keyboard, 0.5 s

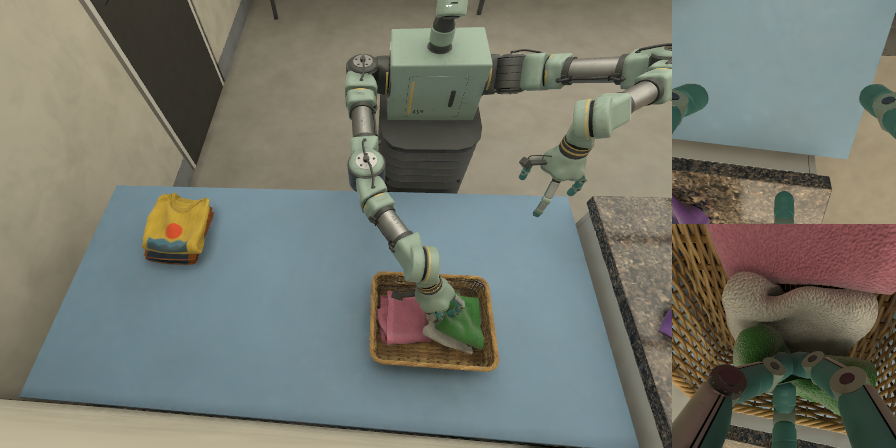R 215 946 257, 34 91 -22, 56 -1 83, 4, tips 0 1 145, 3 9 148, -17 10 143. L 479 790 522, -1 100 -7, -51 6 86, 120, tips 0 68 146, 59 -34 146, -59 -34 146. Base. Camera 1835, -6 87 49, 100 7 0

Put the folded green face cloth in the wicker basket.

R> a19 f15 w1 i1 j2 z34
